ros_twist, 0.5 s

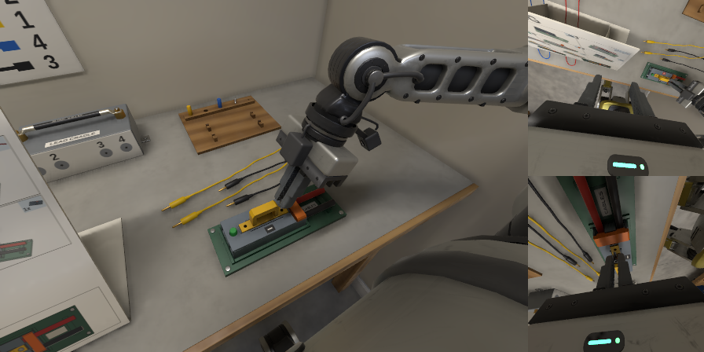R 288 -186 77, 2 41 -91, -100 5 0, 8. L 354 119 342, 0 0 -100, 0 -100 0, 50. Base. Head -30 47. Camera 109 -40 374, 59 -34 -73, -50 -86 0

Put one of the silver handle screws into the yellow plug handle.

right_twist: {linear: {x: 0.000, y: -0.001, z: -0.015}, angular: {x: 0.00, y: 0.00, z: 0.00}}
right_gripper: {position: 0.000}
left_twist: {linear: {x: 0.000, y: 0.000, z: 0.000}, angular: {x: 0.00, y: 0.00, z: 0.00}}
left_gripper: {position: 0.050}
cmd_vel: {linear: {x: 0.000, y: 0.000}, angular: {z: 0.000}}
head: {pan: 0.00, tilt: 0.00}
